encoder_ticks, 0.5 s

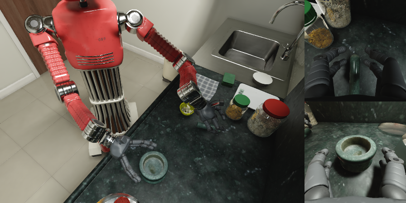R joints 54 -14 -25 55 47 -43 51, 734 185 42, 54 77 -35, 82 -57 0, 126, tips 18 -74 147, 18 74 147, -18 74 147, -18 -74 147. L joints 53 46 -33 88 12 -99 162, 630 551 58, 33 65 -68, 89 -45 0, 44, tips 18 30 146, 18 -30 146, -18 -30 146, -18 30 146. Torso joints 367. Camera 999 145 721, -64 15 -76, 19 98 3
2664,1894,1768,2675,2586,1556,2630,126,18,-74,147,18,74,147,-18,74,147,-18,-74,147,2647,2577,1676,3050,2181,918,3894,44,18,30,146,18,-30,146,-18,-30,146,-18,30,146,367

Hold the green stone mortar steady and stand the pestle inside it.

2740,1846,1778,2503,2649,1625,2545,122,18,-69,147,18,69,147,-18,69,147,-18,-69,147,2614,2557,1710,3027,2149,951,3882,47,18,32,146,18,-32,146,-18,-32,146,-18,32,146,366
